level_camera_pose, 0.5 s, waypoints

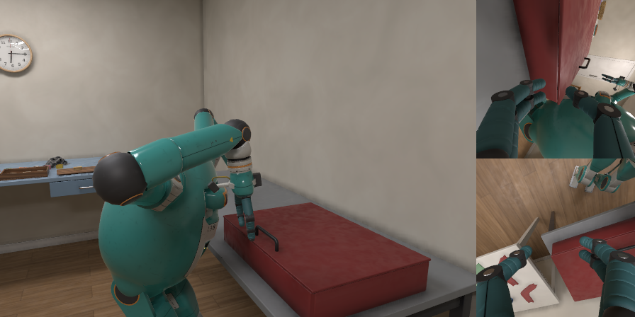R 26 328 827, 13 99 3, -12 -1 99, 74, tips 0 -46 145, 12 45 147, -12 45 146. L 26 475 1505, 14 44 -89, 14 -89 -43, 31, tips 0 24 146, 12 -24 147, -12 -23 147. Base. Camera 608, 0 18 98, 100 0 0
R506582457513599503488499599074t500500500i500500500m500500500 L506619626514544411514411457031t500500500i500500500m500500500 B500500500

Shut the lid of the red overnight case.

R506582457513599503488499599095t500490500i500511500m500510500 L502610634506550414522415452058t500513500i500487500m500487500
